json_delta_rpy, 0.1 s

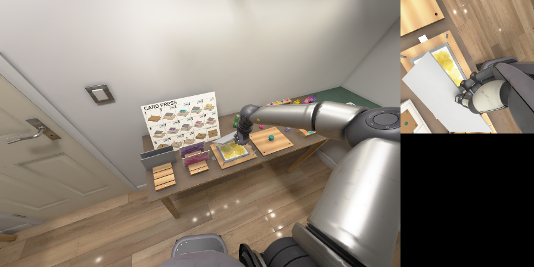R 534 -221 987, 62 26 -74, -63 -39 -67, 0, tips 13 34 104, 20 45 105, 4 44 105, -8 36 47. Base. Head -5 49. Camera 129 -9 1496, 66 -6 -75, -9 -100 0

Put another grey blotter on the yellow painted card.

{"arm": {"position": {"x": 0.4, "y": -2.4, "z": -9.4}, "rotation": {"roll": 0.4, "pitch": 0.3, "yaw": -0.8}, "grip": 0.01}}
